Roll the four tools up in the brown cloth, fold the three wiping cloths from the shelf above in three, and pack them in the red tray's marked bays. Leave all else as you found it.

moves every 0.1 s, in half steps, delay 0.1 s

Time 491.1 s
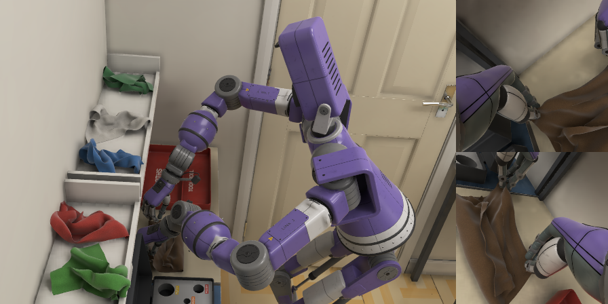C536 R469815578501600502423502436001t516541622i521556625m504557625r487558621e522731650 L466810532498600500600502494000t515462625i521448626m505450626r488453622e536747471

R507500496498534501500e504518501 L488512497
R508498494498534501500 L488512497500500502500
R508498494500534502500 L488512499
R510500494500536500500 L490512499
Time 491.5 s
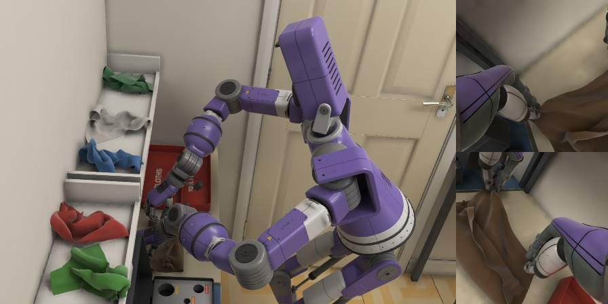C536 R471815577500600500410500457006t515536625i521558625m504557625r487558621e523735650 L464812532498600500600502494000t515462625i521448626m505450626r488453622e535748472

R507500496500536500500 L490512499
R510502494500534502500 L490512498500502502500
R507502496500532502500 L490512498
R507512496500528500500e495514480 L490510499
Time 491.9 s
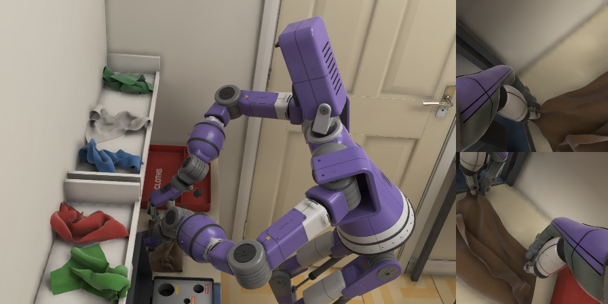C536 R472815576500600500402500481006t515536625i521558625m504557625r487558621e523740648 L462815532497600500600503493000t515462625i521448626m505450626r488453622e535749473

R505524495500522500500e495514480 L492508500
R504532499500512500500 L494506500
R502528499500504500500 L496504499
R500516500
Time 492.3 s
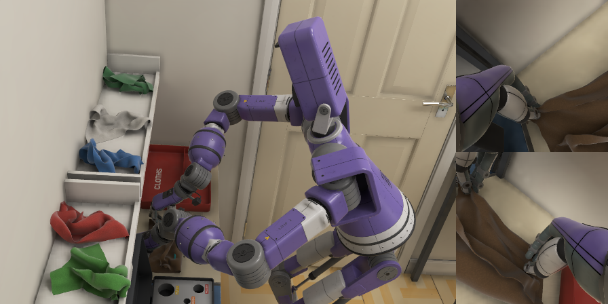C536 R473819576500600500400500494006t515536625i521558625m504557625r487558621e522743645 L460816532497600500600503493000t515462625i521448626m505450626r488453622e534750474

hold
hold
hold
hold
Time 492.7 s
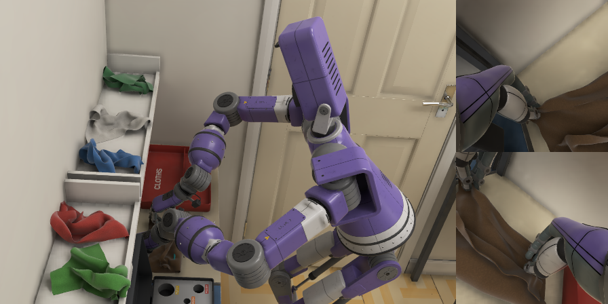C536 R473821576500600500400500494006t515536625i521558625m504557625r487558621e522744644 L460816532497600500600503493000t515462625i521448626m505450626r488453622e534750474

hold
R500504500
R500510502
R502514500501502502500
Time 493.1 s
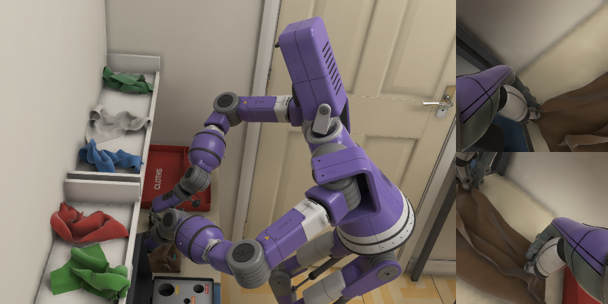C536 R473821576500600500400500494006t515536625i521558625m504557625r487558621e522745644 L460816532497600500600503493000t515462625i521448626m505450626r488453622e534750474

R500514500
R500512500
R502512500
R501510502500500500500t501500500i500500501
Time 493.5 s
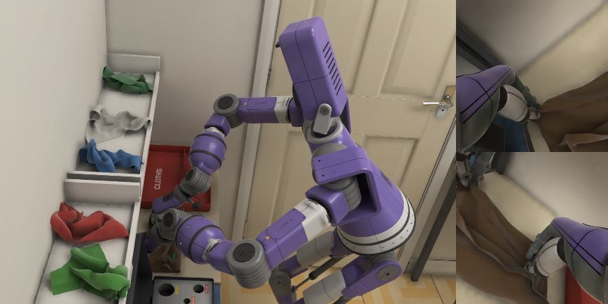C536 R473822576498600500400498495006t514536624i521557625m504557625r487558621e523746643 L460816532497600500600503493000t515462625i521448626m505450626r488453622e534750474

Rm500501501
hold
R502508500t501499500
hold
Rt502499500i501501500m500502500
hold
Ri501502500
Rt501500500
Rt501499500i500503500m500502501r500502500
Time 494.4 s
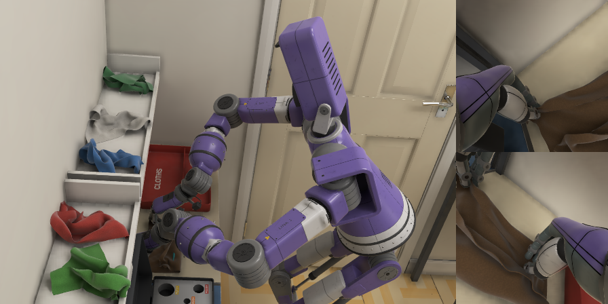C536 R473822576498600500400498495006t515536624i522557625m504558625r487558621e523746644 L460816532497600500600503493000t515462625i521448626m505450626r488453622e534750474

R500508500t501492500i500509501m500509501r500507500
R496506499t501484500i499517501m501516501r501509500
R494506499t501477500i499524500m501521500r500514500
R494508500t501471499i499529498m501525499r500516500
R494508500t501469497i499531496m501529497r500519500
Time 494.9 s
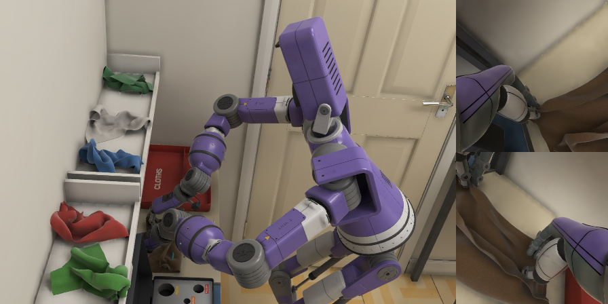C536 R472822576498600500400498495030t516525624i521569625m505570625r488567621e523746643 L460816532497600500600503493000t515462625i521448626m505450626r488453622e534750474

R496506499t501466496i500529495m500530496r500516501
R496506499t500470495i501509500m500525495r500516500
R494504500t502482496i501496503m499515497
R494502500t499500501i501490504m499499502
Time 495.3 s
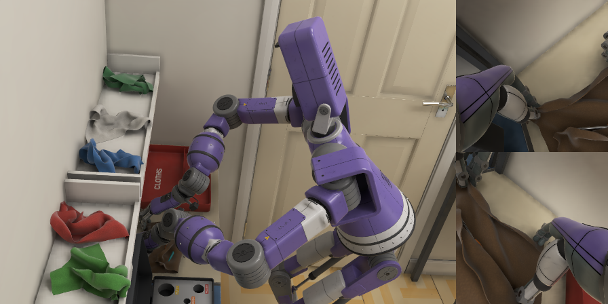C536 R471823576498600500400498495096t517489621i520604621m505605621r487589622e522746643 L460816532497600500600503493000t515462625i521448626m505450626r488453622e534750474

R494504499t498511504m499489504
R494506499t497514505i500495502m499485505
R494508500t499513504i500495501m500494503r500498500
R493508502t500518504i500492501m500496502r500497500
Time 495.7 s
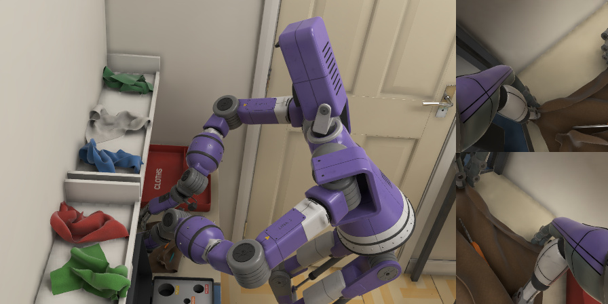C536 R470823576498600500400498495094t515489622i521595625m504600624r487594622e522747642 L460816532497600500600503493000t515462625i521448626m505450626r488453622e534750474

R493510502t501523503i500490500m500497501
R494508500t501524502i500491500m500496500
R493508502t501522501i500494500r500499500
R491510502t501517500i500496500m500496500r500497500
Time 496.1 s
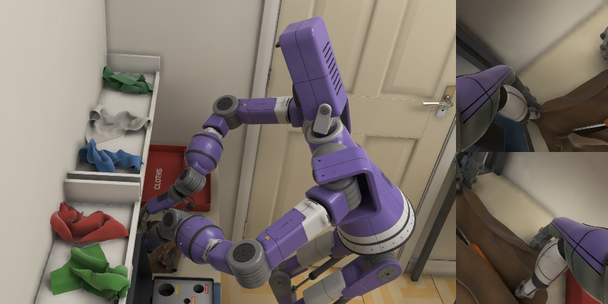C536 R469823575499600500400499495074t514501625i521585626m504595626r487592622e522746641 L460816532497600500600503493000t515462625i521448626m505450626r488453622e534750474

R491508502t501510500i500498500r500495500
R491508502t501506499m500497500r500494500
R491506502t501503500m500497500r500494500
R492506500r500495500
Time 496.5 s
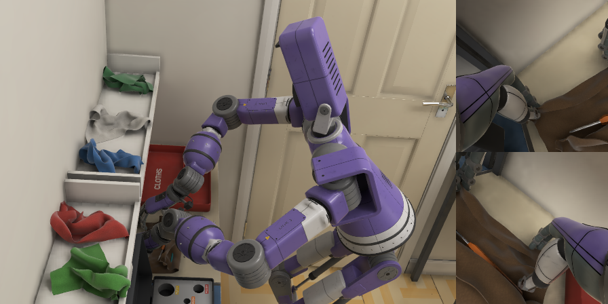C536 R467822575499600500400499495062t515510625i521582626m504592625r487587622e522746641 L460816532497600500600503493000t515462625i521448626m505450626r488453622e534750474

R492506500t500502500m500498500r500496500
R492506500t500502500
R493506502
R493506502t501502500
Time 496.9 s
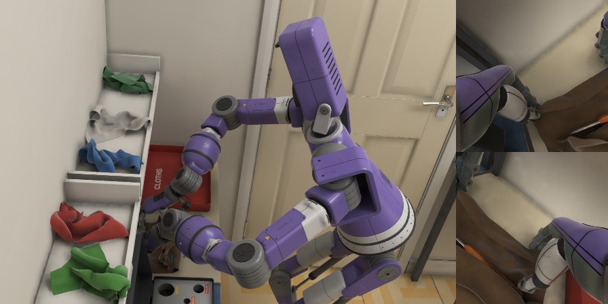C536 R466822575499600500400499495063t515508625i521582626m504589625r487582622e521746640 L460816532497600500600503493000t515462625i521448626m505450626r488453622e534750474

R493506502
R494506500i500501500
Rt500503500
hold
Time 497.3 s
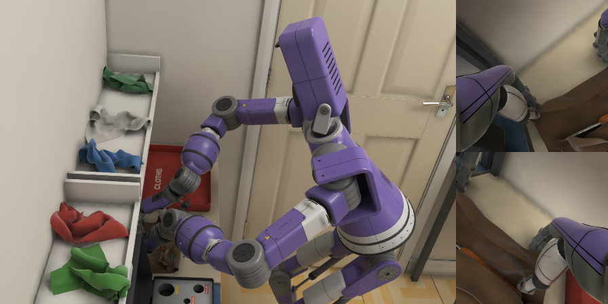C536 R465822575499600500400499495065t515506625i521582626m504589625r487581622e521746640 L460816532497600500600503493000t515462625i521448626m505450626r488453622e534750474

hold
hold
hold
R500498502t500503500 L500500500500502500500
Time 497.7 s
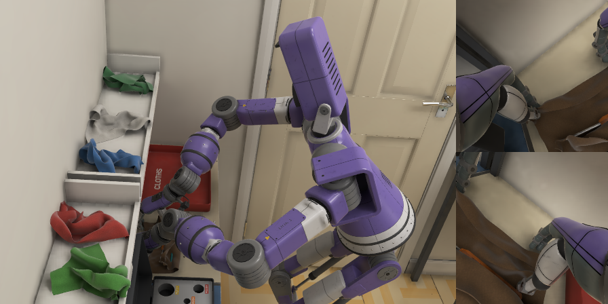C536 R464822575499600500400499495065t515505624i521582626m504589625r487581622e521746640 L460816532497600500600503493000t515462625i521448626m505450626r488453622e534750474

R500488502500498500500t500501500i500503500m500501500r500503500 L502500500500504500500
R500472502t500497500i500507500m500502500r500508500 L506498500500508500500
R502462499500498500500t500495500i500508500r500510500 L508496500502510500500
R518466488500496500500 L510496501502514500500
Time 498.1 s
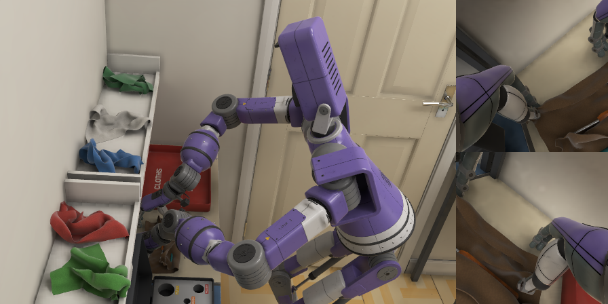C536 R464819576499600500400499494068t515506625i521587626m504590625r487586622e521745641 L461816532497600500599503489000t515462625i521448626m505450626r488453622e535750474

R533480477m500501500 L510496501500514500500e505488487
R542492472 L511496499500514500500e505486487
R545494468 L513496499500514500500
R548498467500498500500e495500486 L512496501500516500500
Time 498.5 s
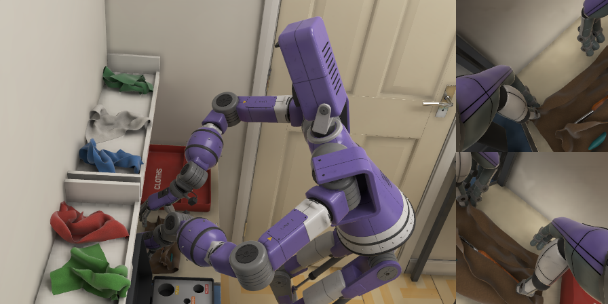C536 R471815571499600500400499492073t515503625i521591626m504591625r487591622e521743641 L463815532496600501598504479000t515462625i521448626m505450626r488453622e536748471

R545500468 L510498501500516500500
R543508470 L510496501502516500500
R536516474500502498500 L511496499502514500500
R523528481 L511496499500512500500
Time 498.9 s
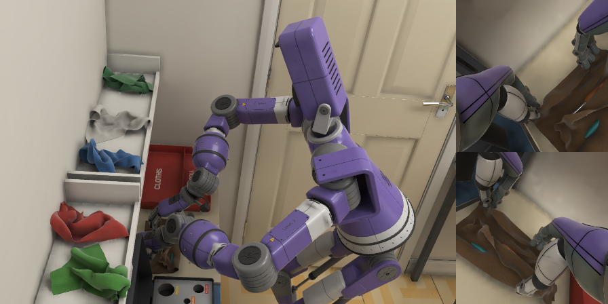C536 R480816565499600500400499491073t515503625i521591626m504591625r487591622e520744639 L465814532496600502595504469000t515462625i521448626m505450626r488453622e537746469

R510534492 L508498500500510500500
R500530500 L506500501500508498500
R500522500 L504500501500506498500
R500512500
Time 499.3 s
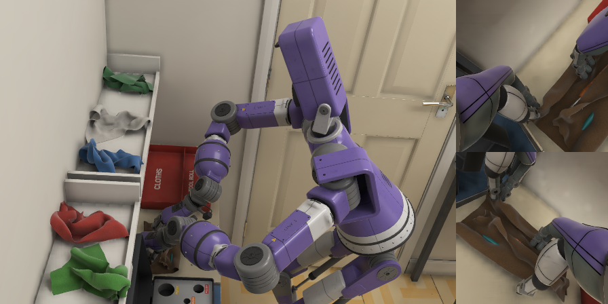C536 R482821563499600500400499492073t515503625i521591626m504591625r487591622e521749636 L467814532497600502593504462000t516462625i521448626m505450626r488453622e538745467

hold
hold
hold
hold
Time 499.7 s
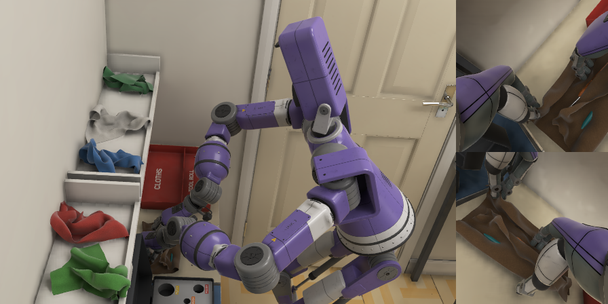C536 R482822563499600500400499492074t515503625i521591626m504591625r487591622e521749636 L467814532497600502592504462000t516462625i521448626m505450626r488453622e538745467

Ri500502500
R500500500500502500500t500506500i500496500m500494500r500494500
R502498500t500511500i500490500m500488500r500488500
R502498499t500511500m500488500r500488500
R502496499t500510500i500491500m500488500r500488500
R504498499499500498500t500510500i500490500m500488500r500489500
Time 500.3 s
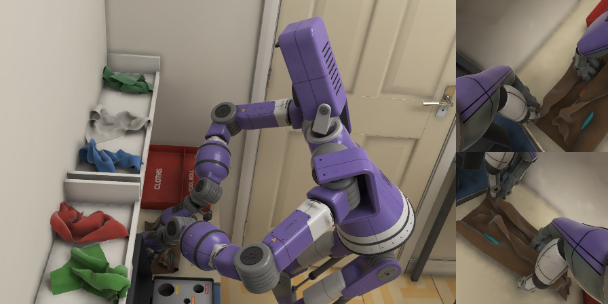C536 R482822563499600500400499493056t515511625i521583626m504581625r487581622e521750636 L467814532497600502592504462000t516462625i521448626m505450626r488453622e538745467

Rt500509500i500488500m500495500r500495500
R506500501500502500500t500508500i500494500m500494500r500495500
R506500500t500504500i500495500e497494497
R506502500t500505500i500496499e499494498
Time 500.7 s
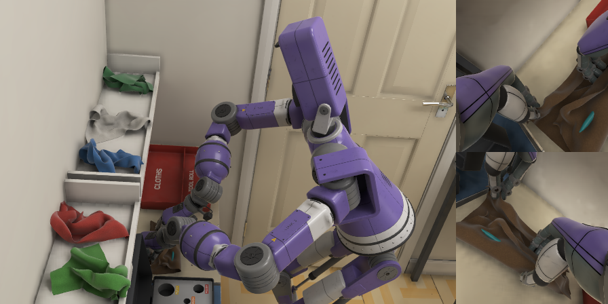C536 R483822563500600500400500493039t515520625i521574626m504573626r487572622e521749636 L467814532497600502592504462000t516462625i521448626m505450626r488453622e538745467

R504502499t501507499i500492499m500497499r500494500
R504502499t501514497i500489498m500495498r500493500
R506502500t502516496i500488497m500495498
R506504500500502498500t501513497i500489498
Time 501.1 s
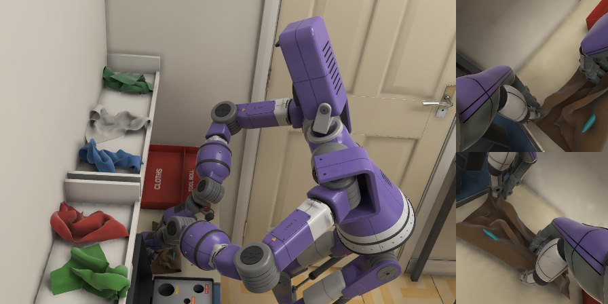C536 R484821563499600500400499494035t515521625i521572626m504571626r487567622e521749635 L467814532497600502592504462000t516462625i521448626m505450626r488453622e538745467

R504502501t500505499m500498500r500498500
R506504501t500501500i500497500r500498500
R506504501t500499501i500498500m500500501r500498500
Rr500498500
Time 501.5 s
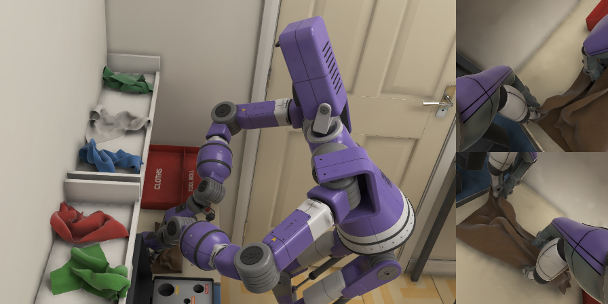C536 R485822563500600500400500495019t515531623i521564625m504566624r487563622e521749635 L467814532497600502592504462000t516462625i521448626m505450626r488453622e538745467

Rm500499500r500498500
Rt500499500i500499500m500499500r500498500
Rr500498500
hold
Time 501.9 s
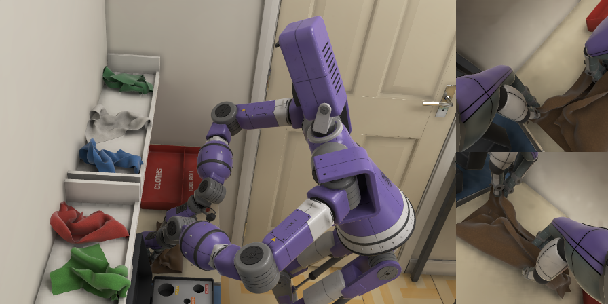C536 R486822563500600500400500495022t515528624i521564625m504566625r487561622e521749636 L467814532497600502592504462000t516462625i521448626m505450626r488453622e538745467

hold
Rt500499500
hold
hold
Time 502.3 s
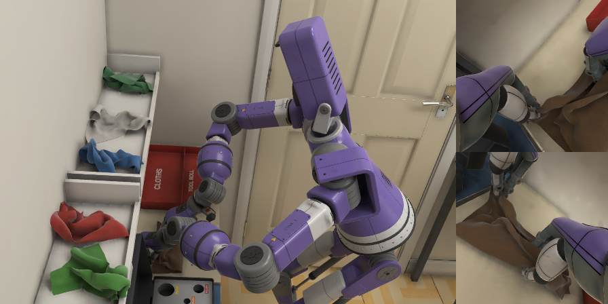C536 R485822563500600500400500495022t515527624i521564625m504565625r487560622e521749636 L467814532497600502592504462000t516462625i521448626m505450626r488453622e538745467

hold
hold
hold
hold
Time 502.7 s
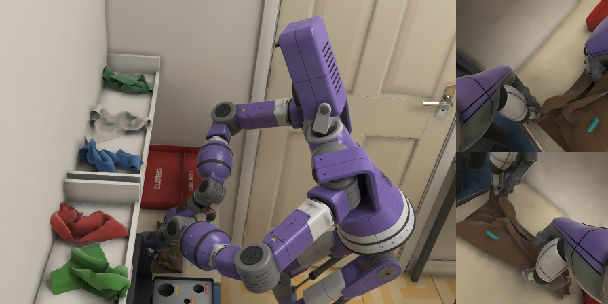C536 R485822563500600500400500495023t515527624i521563625m504565625r487560622e521749636 L467814532497600502592504462000t516462625i521448626m505450626r488453622e538745467

R498498500t500497501i500504501m500503501r500504500
R496498499t500493501i500509501m500508501r500512500
R494498499t500491500i500512500m500510500r500511499
R494498499r500510500
